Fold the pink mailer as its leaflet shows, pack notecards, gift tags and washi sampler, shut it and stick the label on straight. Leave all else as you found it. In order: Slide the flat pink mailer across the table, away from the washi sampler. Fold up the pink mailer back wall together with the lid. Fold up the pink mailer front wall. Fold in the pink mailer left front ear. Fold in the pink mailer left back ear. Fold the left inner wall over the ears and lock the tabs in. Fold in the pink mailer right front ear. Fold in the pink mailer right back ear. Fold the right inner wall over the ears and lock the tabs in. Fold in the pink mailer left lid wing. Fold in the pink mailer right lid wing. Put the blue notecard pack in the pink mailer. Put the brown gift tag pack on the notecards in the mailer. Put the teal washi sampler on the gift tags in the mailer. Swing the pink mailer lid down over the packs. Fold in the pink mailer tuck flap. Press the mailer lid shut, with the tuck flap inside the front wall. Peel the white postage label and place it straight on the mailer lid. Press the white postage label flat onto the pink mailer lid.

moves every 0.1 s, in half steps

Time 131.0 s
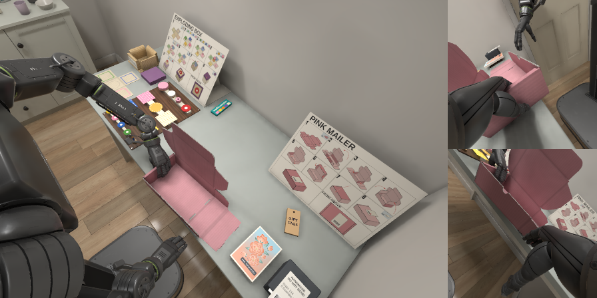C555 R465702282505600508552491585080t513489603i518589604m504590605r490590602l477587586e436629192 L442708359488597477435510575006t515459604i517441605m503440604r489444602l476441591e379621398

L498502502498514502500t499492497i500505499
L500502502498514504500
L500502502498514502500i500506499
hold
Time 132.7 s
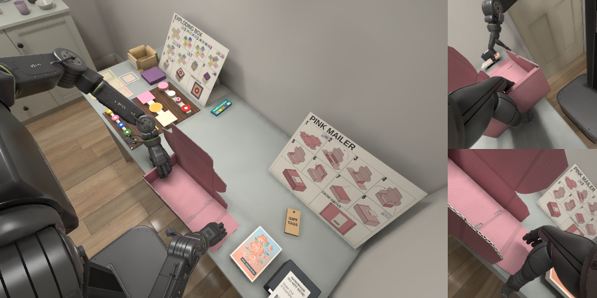C555 R498703297498600499569502572080t513489603i518589604m504590605r490590602l477587586e458645210 L443707360492599487438505578043t513481605i517425606m503425606r489431602l476426591e380617399

R579508587496500504500 L506494496517492491500t499523500i500486499m500485500r500484500l500487495
R569514579496500504500 L508494495515494491500t500515499l500493497
R543528551 L508496493512496493500
R515536519 L508496493508496495500t500502499i500501500m500501500r501500500l500501501
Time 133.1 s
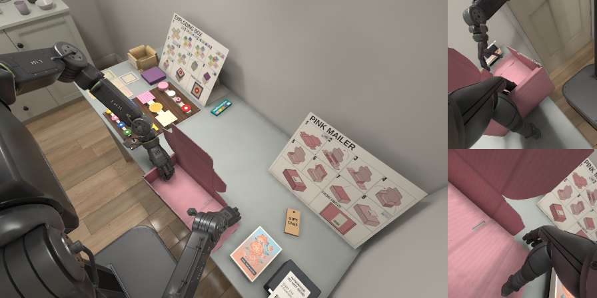C555 R510706310496600496569506572080t513489603i518589604m504590605r490590602l477587586e468650226 L445706360497600496435501576079t513503605i517411604m503411606r489415602l476414587e382613401

R492530494502504500500 L507498490506498496500i500503501m500503500r500502500l501503501
R481516481502506498500 L505500490i500504501m500504500
R478504475502510498500e481498481 L505502488i500502500m500504500r500501500l500501501
R478500475500510500500e481498479 L505504490i500501500m500504500l500502501
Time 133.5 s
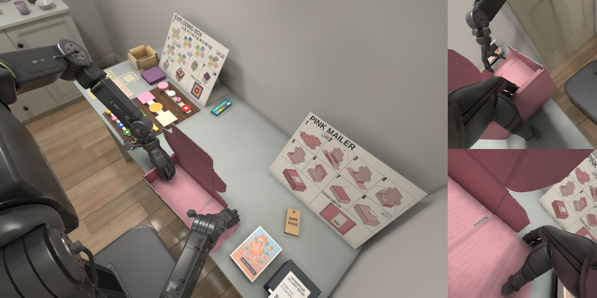C555 R508709309496600497571505570080t513489603i518589604m504590605r490590602l477587586e465651225 L446706359499600499434500575075t513504604i517418606m503415605r489417602l477417588e384612401

R478500475500510500500 L507504490i500499499
R477500477500508500500 L506504492l500500501
R483500481500506500500
R489500489 L500500496
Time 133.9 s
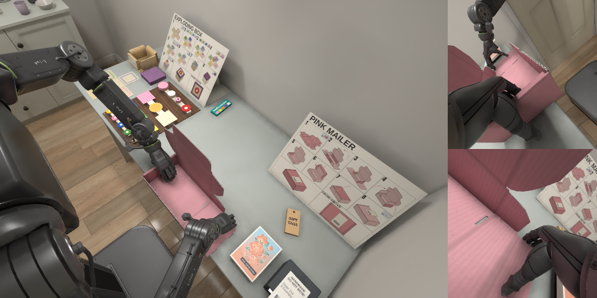C555 R504709305496600497575505566080t513489603i518589604m504590605r490590602l477587586e461651221 L447707358499600499434500575072t513504604i517421607m503417605r490417602l476417589e386612401

hold
Rm499499500
hold
Rm499498500
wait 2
R498500496 L496498496
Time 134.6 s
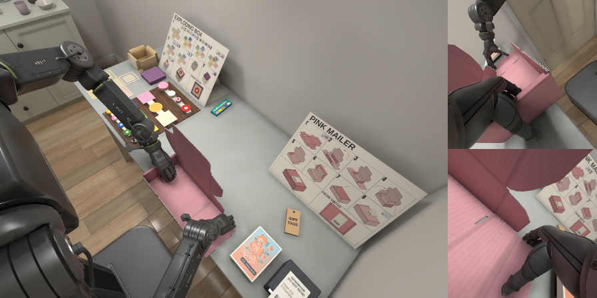C555 R504709304496600497575505566080t513489603i518589604m503590605r490590602l477587586e461651221 L447707357499600499434500575072t513504604i517421607m503417605r490417602l477419589e386612401

R496500496 L494498496
Rm500499501
hold
Rm501499501
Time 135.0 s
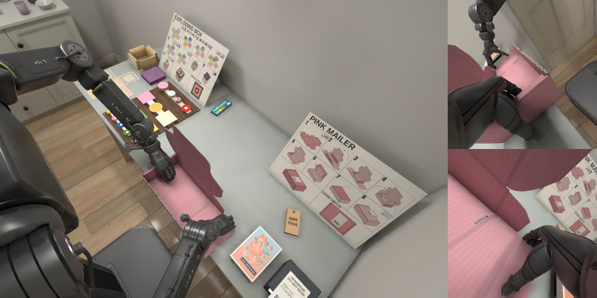C555 R504709304496600497575505566080t513489603i518589604m503590605r490590602l477587586e461651221 L447707357499600499434500575072t513504604i517421607m503417605r490417602l477419589e386612401

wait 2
R502478504m501498500 L498504500
R500460504498498500500 L498510500500498500500
R477452481502498496500m500499500 L498514500
R447462449505498492500m500501500 L496516500
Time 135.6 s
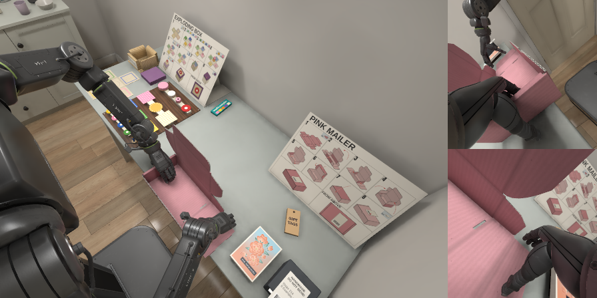C555 R504705304497600497575505566080t513489603i518589604m504588605r490590602l477587586e461650220 L447708357499600499434500575072t513504604i517421607m503417605r490417602l477419589e386613400

R421476421509500491500 L496516500
R407486412509500491500 L494516500i501496498
R403494412508498493500 L494516500i501495497
R401496416506494494500
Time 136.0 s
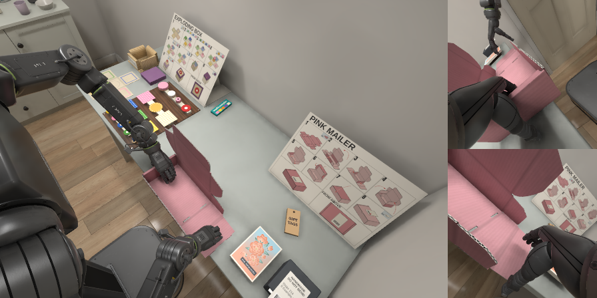C555 R490701291502600502575497567080t513489603i518589604m504589606r490590602l477587586e448643204 L447709357500600498433501575073t513504604i517420607m503417604r490417602l477419589e385615400

R401500418504488496500 Li501495496
R401500424502482496500e436420430 Li501496497
R408502438502474496500e460424439 Li500499500
R416502461504466496500 Li500502502m501500502
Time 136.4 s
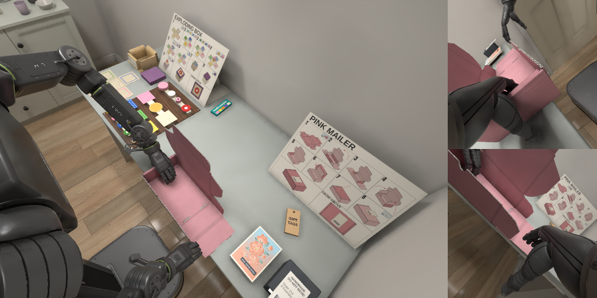C555 R474701278504600504568494573080t513489603i518589604m504589606r490590602l477587586e437630192 L447710357501600498433502575075t513504604i518415603m503417604r490417602l477418589e384616399

R432504498504468498500
R446504531502474498500 Lm502500503
R468504536502484500500
Lm502500503
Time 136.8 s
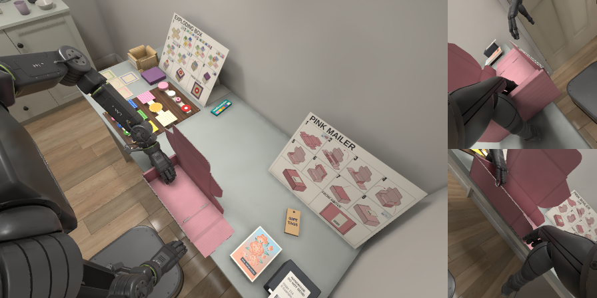C555 R464702279505600507556491583080t513489603i518589604m504589606r490590602l477587586e436628191 L447710357501600498433502574074t513504604i518417605m503417604r490417602l477418589e384616400

hold
hold
R500500500500500500500 L496514500504500506500
hold
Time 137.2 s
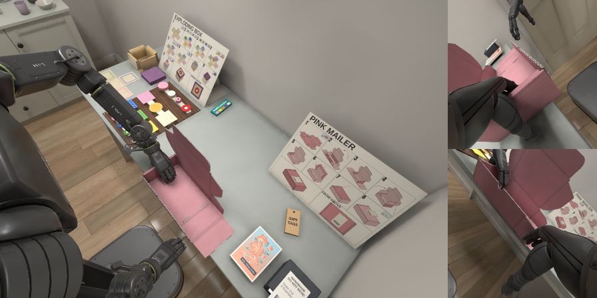C555 R464702280504600507554491583080t513489603i518589604m504589606r490590602l477587586e437628191 L447709357501600498433503574074t513504604i518417605m503417605r490417602l477418589e384615400

hold
hold
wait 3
R502498502
hold
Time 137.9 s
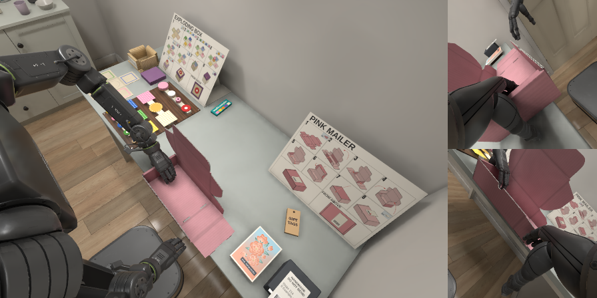C555 R464702281505600507554491583080t513489603i518589604m504589606r490590602l477587586e437629191 L447709357501600498433502574074t513504604i518417605m503418605r490417602l477418589e384615400

hold
Lm502499502
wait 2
R523502517
R546502537
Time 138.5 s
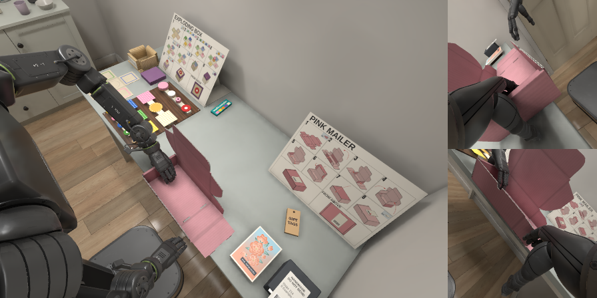C555 R465702282505600507555491583080t513489603i518589604m504589606r490590602l477587586e438629191 L447709357501600498433502574074t513504604i518417605m503417605r490417602l477418589e384615400

R563502552
R564500560
R548500569 Lm501499502
R525500580m499501499
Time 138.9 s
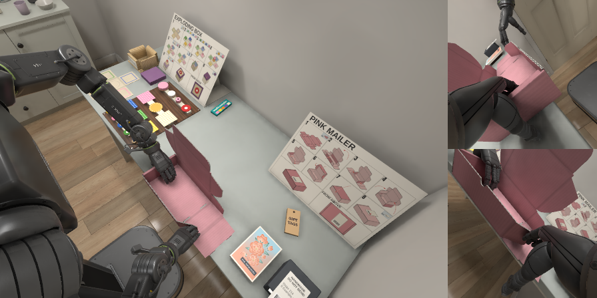C555 R475702292505600507555492583080t513489603i518588605m504589606r490590602l477587586e447637198 L447709357501600498433502574074t513504604i518417605m504418605r490417602l477418589e384615400

R497500582
R473498580 Lm501498502
R450498567
R435498552i501502499
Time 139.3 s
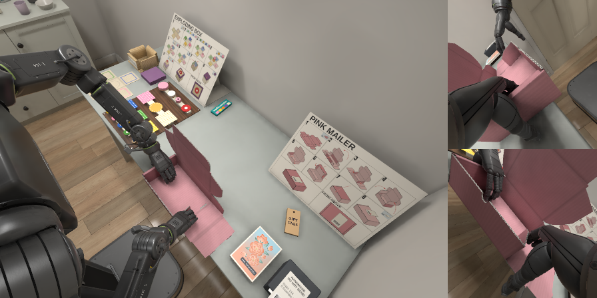C555 R470702305505600507555492583080t513489603i517588604m503589605r490590602l477587586e445646209 L447709357501600498433502574074t513504604i518417605m504418605r490417602l477418589e384615400

R428498527i501502499e446514523
R437498508e454502505 Lm501498502
R482500495e490496493 L496516500
R533502486e531494488
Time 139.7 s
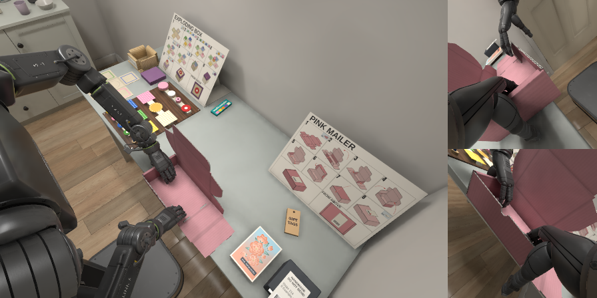C555 R462702307505600507555491583080t513489603i518590603m503589605r490590602l477587586e437647211 L447709357501600498433503574074t513504604i518417605m503417606r490417602l477418589e384615400

R580502473
R607500461i500499500
R619500454i500498501
R623500456i500499501 L496518500
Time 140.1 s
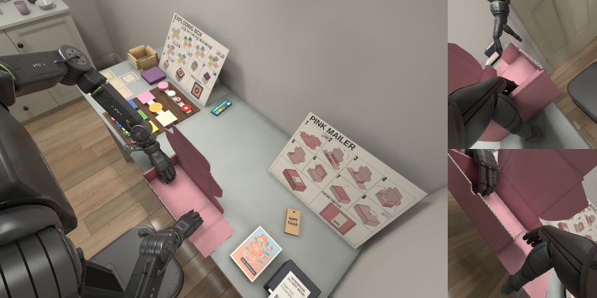C555 R479703301504600507554492584080t513489603i518589604m503589605r490590602l477587586e450644207 L447709357501600498433503574074t513504604i518417605m504418606r490417602l477418589e384615400

R626498470 Lm501498501
R627498486
R628498510
R620498530
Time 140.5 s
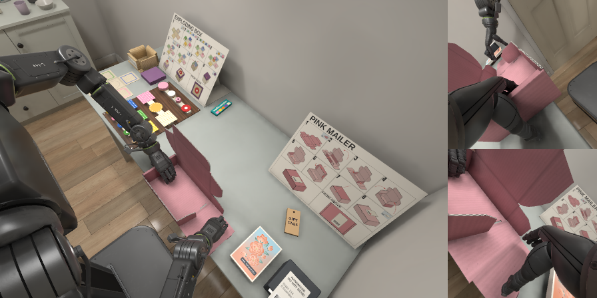C555 R500703300504600507554492584080t513489603i518589604m503589605r490590602l477587586e466640207 L447709357501600498433503574074t513504604i518417605m504418605r490417602l477418589e384615400

R601498553498502502500
R572498567496502502500 Lm501497502
R523498572496500502500
R480498565496500502500 Lm500497502
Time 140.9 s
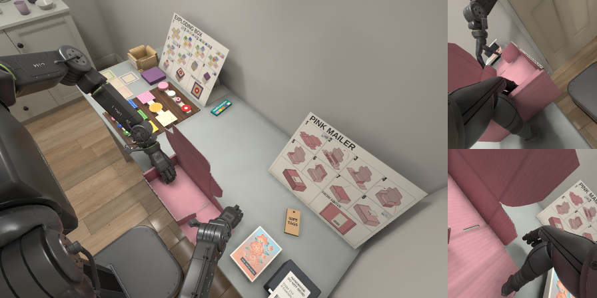C555 R511703310503600505555494583080t513489603i518589604m503589605r490590602l477587586e476642217 L447709357501600498433503574074t513504604i518417605m504418605r490417602l477418589e384615400

R445498541500502500500
R425500513504504498500
R419500487506506494500 Lm500497502
R415502475508508493500
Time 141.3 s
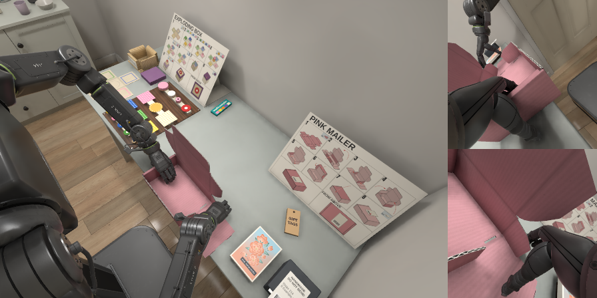C555 R499702313505600507557492582080t513489603i518589604m503589605r490590602l477587586e469647219 L447709357501600498433503574074t513504604i518417605m503417605r490417602l477418589e384615400

R413502478508512495500e412512470
R412504490506514494500
R415504513506518496500
R422504535504520496500
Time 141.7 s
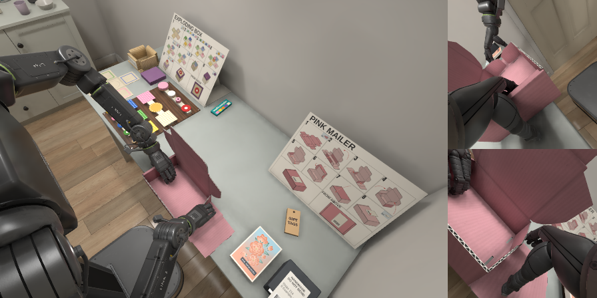C555 R485703312508599510563487576080t513489603i517590604m503589605r490590602l477587586e453650216 L447709357501600498433503574074t513504604i518417605m503417605r490417602l477418589e384616400

R432504556504520494500
R446502567504518494500 L496518502m501496502
R465502574504518496500
R483502573502516498500t504499500i501500500e471524576
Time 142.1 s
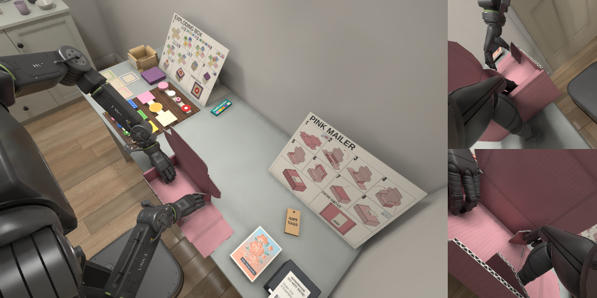C555 R477703322512599512571483568080t510491604i517588604m503589605r490590602l477587586e438655227 L447709357501600498433503574074t513504604i518417605m504417605r490417602l477418589e384616400

R495500552t505498500e494516556
R502500528500506500500t504498500e506508528
Rt503498500e503504508 Lm500497503
R502500500
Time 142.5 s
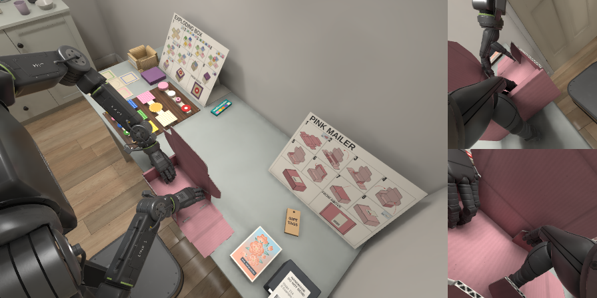C555 R476703327513599511574483565080t514490603i518589604m503589605r490590602l477587586e437657234 L447709357502600497433503574074t513504604i518417605m504417605r490417602l477418589e384616400

Rm501501501
Rt500499500 Lm500497502
hold
R504480496500498500500
R510446493498494502500t499499500
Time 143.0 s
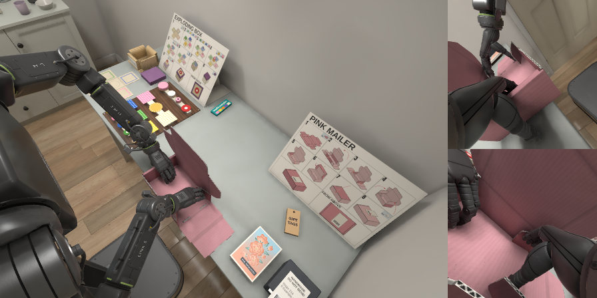C555 R476703327513599511574483566080t514490603i518589604m504589606r490590602l477587586e437657233 L447709357502600497433503574074t513504604i518417605m503417606r490417602l477418589e384616400

R515418483496484504500
R516410471496472504500m500501499
R512426463498460504500m500500499
R513454461500454502500t500499500 Lm500498501
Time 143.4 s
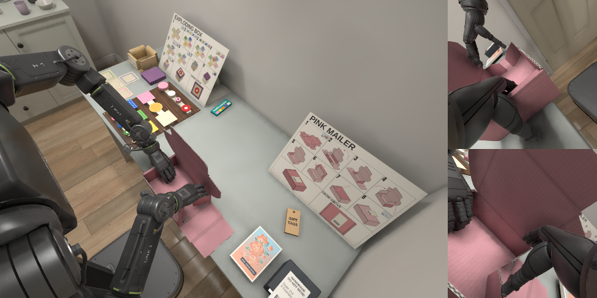C555 R479689324510599511565485575080t513489603i518589604m504590605r490590602l477587586e446656227 L447709357502600497433503574074t513504604i518417605m503417606r490417602l477418589e384616400

R513480461502450500500
R514494463502450498500t500501500
R517498461504450498500
R519498455506452498500e603420430
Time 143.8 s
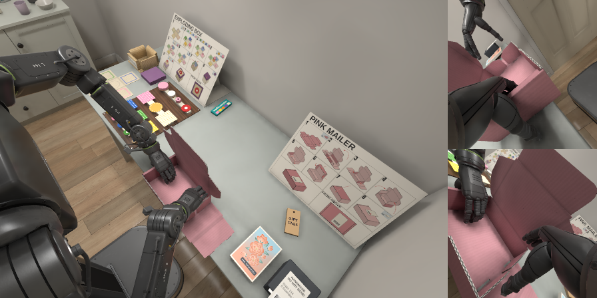C555 R480687318507599514541484590080t513490603i518589604m504590605r490590602l477587586e462648216 L447710357502600497433503574074t513504604i518417605m503417605r490417602l477418589e384616400

R522502441514460497500
R523508423524472494500
R522516413535484492500
R517520415543492491500
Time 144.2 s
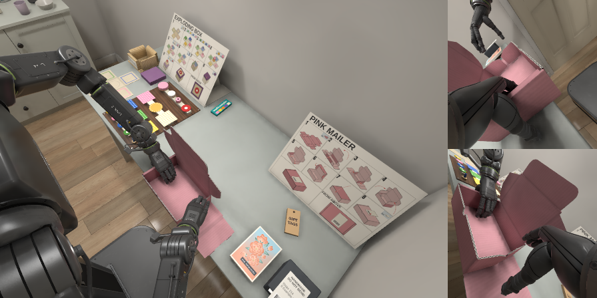C555 R484687307507596527522472593080t513490603i518589604m504590605r490590602l477587586e471633202 L447710357501600497433503574074t513504604i518417605m504417605r490417602l477418589e384616399

R513526425547498489500
R510530431547500489500
R508536434547500487500
R508540436547500487500
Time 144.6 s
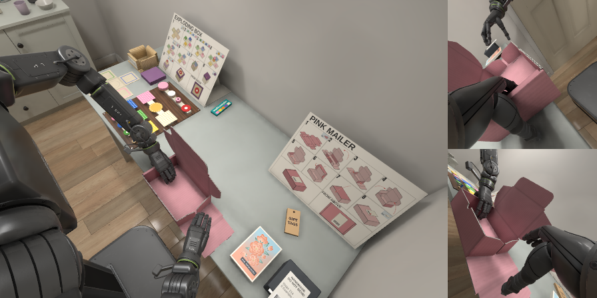C555 R487691296511585552519447583080t513490603i518589604m504590605r490590602l477587586e461628193 L447710357501600497433503574074t513504604i518417605m503417605r490417602l477418589e384616399

R508546440547500489500 Lm500498503
R508554442547496489500
R507564446547494491500
R509572450545490491500 Lm500497502
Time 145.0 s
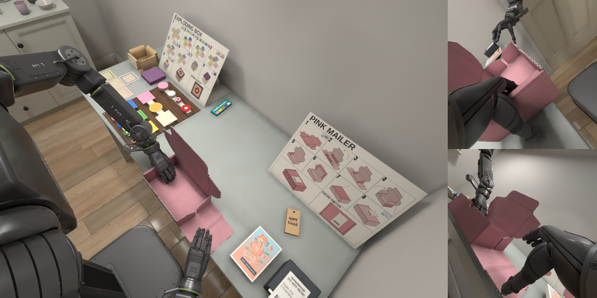C555 R488699287515566573513425565080t513490603i518589604m504590605r490590602l477587586e455634196 L447709357502600498433503574074t513504604i518417605m503417605r490417602l477418589e384616400

R506564462536490494500
R503540478522492495500
hold
R500506500
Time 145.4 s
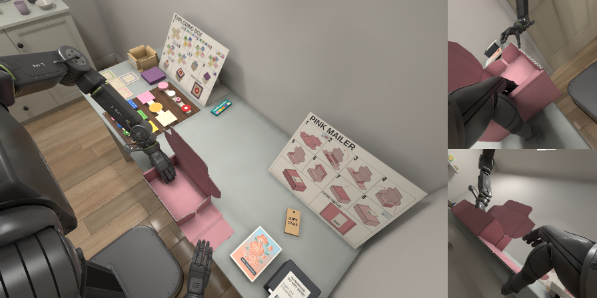C555 R489706282513553584508415552080t513490603i518589604m504590605r490590602l477587586e456642205 L447709357502600497433503574074t513504604i518417605m503418605r490417602l477418589e384616400

hold
hold
hold
hold
hold
hold
hold
hold
Lm500496501
hold
hold
R500500500
hold
Lm501497502
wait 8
Lm500497503
hold
hold
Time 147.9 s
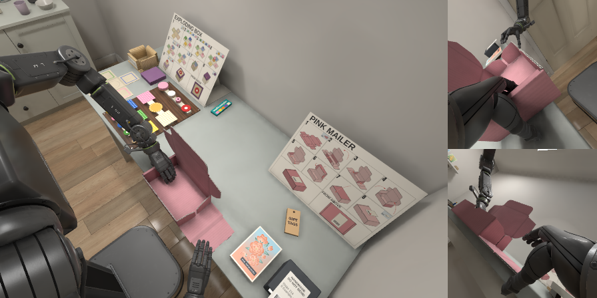C555 R489706282513553584508415552080t513490603i518589604m504590605r490590602l477587586e456642205 L447709357502600498433503574074t513504604i518417605m503417605r490417602l477418589e384616400

hold
hold
hold
hold
hold
Lm500496501
hold
hold
hold
hold
hold
Lm500497502
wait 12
R515500523504500500500
R525496544506500500500
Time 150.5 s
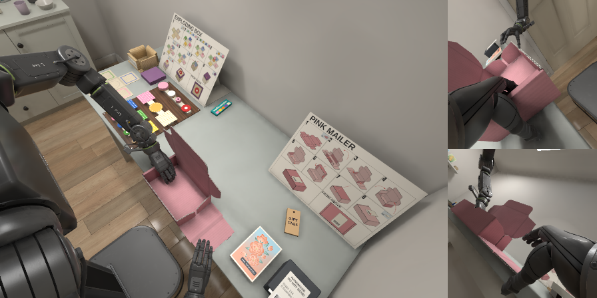C555 R490706284513552584508414551080t513490603i518589604m504590605r490590602l477587586e457642206 L447709357502600498433503574074t513504604i518417605m503417605r490417602l477418589e384616400

R529474548
R524448536502498500500
R511420523496494500500
R497404520492490499500t499500500
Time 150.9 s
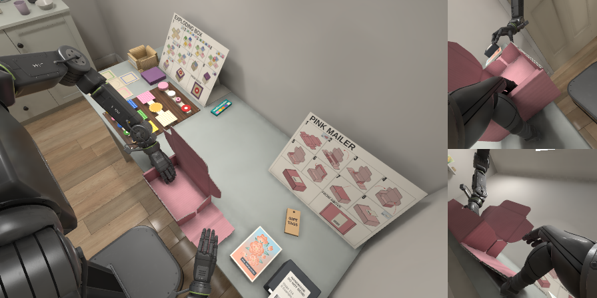C555 R493697290512552585507415552080t514489603i518589604m504590605r490590602l477587586e459641205 L447709357502600497433503574074t513504604i518417605m503417605r490417602l477418589e384616400

R486396531490488501500
R475398546490488501500
R466406562492486501500t498502501
R457414571492486501500t498503501
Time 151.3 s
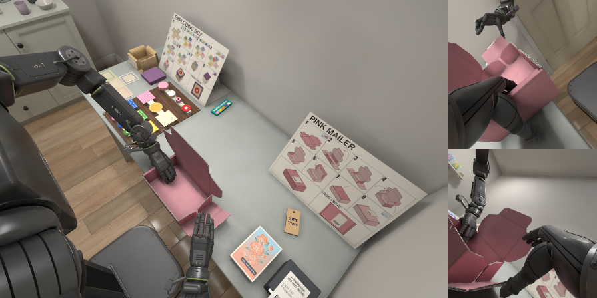C555 R489681298505557582504418557080t513486602i518589604m504590605r490590602l477587586e463631196 L447709357501600498433503574074t513504604i518417605m503416605r490417602l477418589e384616399

R451428579492488499500t498504501 Lm501498502
R444442585490488499500t498505501
R440462584494488500500t499504501
R439478580498488500500
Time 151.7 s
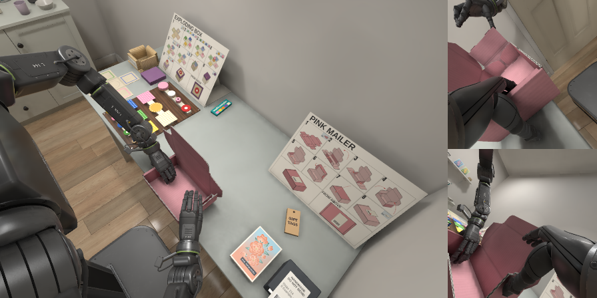C555 R479672311500562579500421562080t511489603i518589604m504590605r490590602l477587586e467630197 L447709357501600497433503574074t513504604i518417605m503416605r490417602l477418589e384616399

R437494574500488500500t501503501 Lm502499502
R440510566500488500500t501503501
R448526559500486500500t501503500
R455544549500484502500t502504500
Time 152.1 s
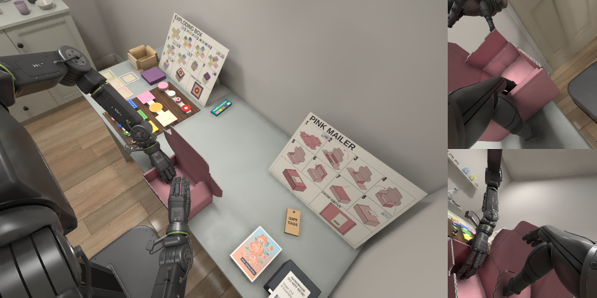C555 R469674322495562578495421562080t510490603i518589604m504590605r490590602l477587586e468637205 L447709357502600498433503574074t513504604i518417605m503416605r490417602l477418589e384616400

R466556538500484502500
R474560526500484502500t504503501 Lm501500502
R485546515500488500500t504501501
Rt504500501
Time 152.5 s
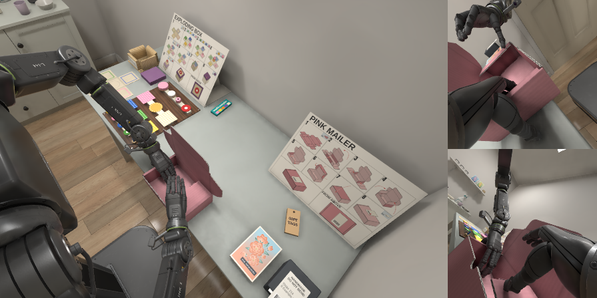C555 R465683326488562578490421561080t512495604i518589604m504590605r490590602l477587586e470642212 L447710357502600497433503574075t513504604i518417605m503416605r490417602l477418589e384616399

hold
hold
Lm501501502
Rt502498499
hold
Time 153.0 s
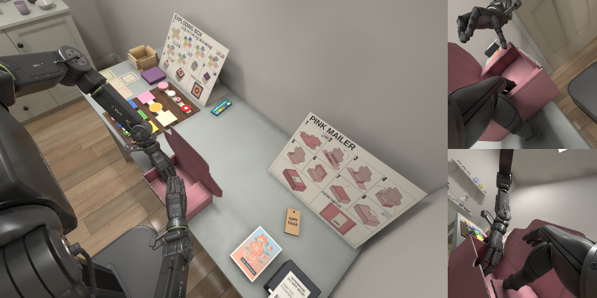C555 R465683326487562578490421561080t514496604i518589604m504590605r490590602l477587586e471642213 L447710357502600497433503574074t513504604i518417605m503416605r490417602l477418589e384616399

hold
Lm502502503
hold
Rt500498500
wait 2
R515468485496490500500t499509502i500493501m500495500r500496500l500496502 Lm501502502
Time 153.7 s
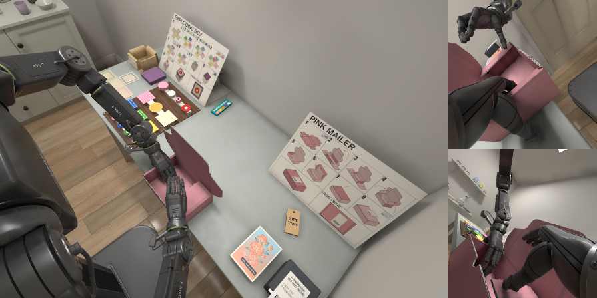C555 R465683326487562578490421561080t514495604i518589604m504590605r490590602l477587586e471642213 L447709357502600497433503574074t513504604i518417605m504416605r490417602l477418589e384616400

R534438468490478497500t498514501i500488501m500489500r500490500l500492504
R558434444486466497500i500486500m500487500r500489500l500490505
R575458423486462497500t499508499i500489500m500487500r500489500l500488503 Lm501503502
R582492409486464497500t500506499i500489500m500488500r500489500l500489502
